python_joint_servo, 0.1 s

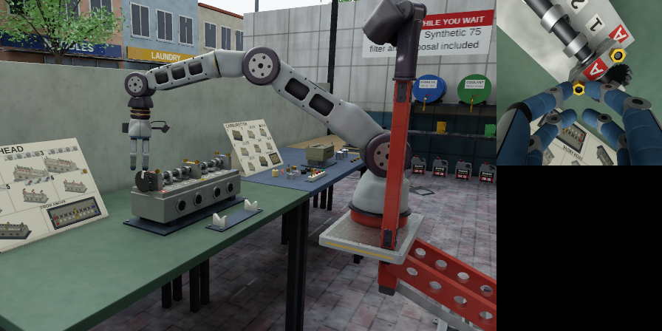R joints -24 51 54 2 72 -116, 967 304 200, 4 5 -100, -76 65 0, 10, tips 18 -13 147, 18 13 147, -18 10 146, -18 -11 146. Torso joints 391. Base. Camera 57 1088 441, 53 -83 -20, -84 -54 2
arm.servo_j([-0.412, 0.891, 0.935, 0.028, 1.258, -2.028])
arm.gripper.move(0.010)
arm.move_thumb(0.018, -0.013, 0.147)
arm.move_index(0.018, 0.013, 0.147)
arm.move_middle(-0.018, 0.010, 0.146)
arm.move_ring(-0.018, -0.011, 0.146)
torso.move(0.391)
base.move(0.000, 0.000, 0.000)

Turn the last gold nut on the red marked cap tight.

arm.servo_j([-0.412, 0.891, 0.936, 0.027, 1.257, -2.010])
arm.gripper.move(0.000)
arm.move_thumb(0.018, -0.006, 0.144)
arm.move_index(0.018, 0.004, 0.143)
arm.move_middle(-0.018, 0.004, 0.143)
arm.move_ring(-0.018, -0.005, 0.143)
